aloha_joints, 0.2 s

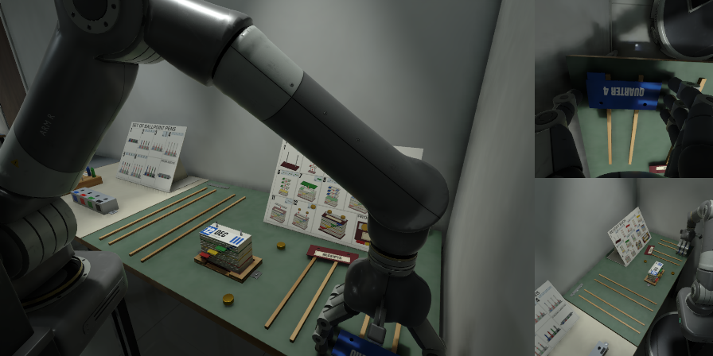R joints 92 34 -2 95 -14 60 -172, 29 -576 29, 1 1 -100, 48 88 2, 136, tips 0 -81 176, 30 78 178, 0 78 178, -30 79 178. Torso joints 624. Base. Camera -286 -436 449, 93 7 -35, 7 -100 -3
[1.605, 0.602, -0.031, 1.659, -0.248, 1.046, -3.004, 0.90, 0.000, -0.081, 0.176, 0.030, 0.078, 0.178, 0.000, 0.078, 0.178, -0.030, 0.079, 0.178, 0.624, 0.000, 0.000, 0.000]

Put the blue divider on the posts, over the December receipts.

[1.606, 0.610, -0.030, 1.663, -0.242, 1.029, -3.000, 0.90, 0.000, -0.081, 0.176, 0.030, 0.078, 0.178, 0.000, 0.078, 0.178, -0.030, 0.079, 0.178, 0.624, 0.000, 0.000, 0.000]
